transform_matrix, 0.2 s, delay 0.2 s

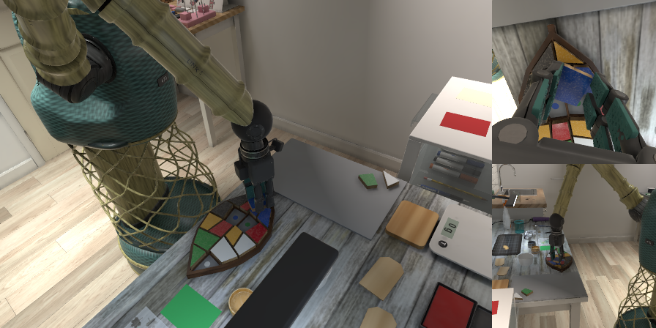R 640 -298 68, 0 0 -100, 73 -68 0, 39. Camera 868 -811 668, -34 68 -65, 93 36 -10
matrix: 0.684 0.729 0.000 0.640 0.729 -0.684 0.005 -0.298 0.003 -0.004 -1.000 0.068; gripper: 0.039

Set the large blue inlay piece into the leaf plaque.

matrix: 0.240 0.971 -0.003 0.592 0.971 -0.240 -0.001 -0.329 -0.002 -0.003 -1.000 0.063; gripper: 0.033
